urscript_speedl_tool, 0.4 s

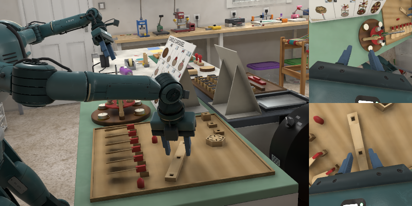R 34 409 868, 9 94 33, 97 -1 -25, 46. L -218 238 1533, 32 83 -47, -32 -37 -87, 48. Base. Camera 450, -2 29 96, 100 8 0

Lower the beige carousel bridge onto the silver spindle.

speedl(in_tool([0.000, -0.001, 0.031, 0.00, 0.00, 0.02]), a=5) # right
rq_move(149) # right
speedl(in_tool([0.000, 0.000, 0.000, 0.00, 0.00, 0.00]), a=5) # left
rq_move(143) # left
set_base([0.000, 0.000, 0.000])
